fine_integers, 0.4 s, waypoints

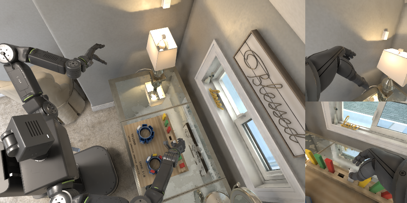R 667 -135 904, 4 50 -87, 100 -8 0, 28, tips 12 19 105, 20 60 105, 5 60 106, -9 34 55, -18 33 50. L 444 406 1200, 78 2 -62, -21 -94 -29, 81, tips 13 10 103, 18 -89 104, 3 -90 105, -11 -90 102, -24 -88 86. Base. Camera 364 -286 2045, 22 36 -91, 91 -41 6
66722,-13467,90372,-20108,-18553,-5405,2815,1212,1915,10481,1980,5975,10536,517,6004,10576,-865,3386,5508,-1833,3279,4995,44424,40554,119969,-26401,4723,-12748,8060,1267,1034,10331,1774,-8903,10426,332,-8953,10525,-1055,-9008,10211,-2365,-8792,8571,0,0,0

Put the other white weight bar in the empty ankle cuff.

66792,-13353,87906,-20111,-18549,-5400,1031,1275,2864,10480,1980,5089,10537,517,4940,10577,-869,3394,5515,-1810,3275,5000,44442,40567,119954,-26397,4725,-12754,8060,1267,1034,10331,1774,-8903,10426,332,-8953,10525,-1055,-9008,10211,-2365,-8792,8572,4,-7,2
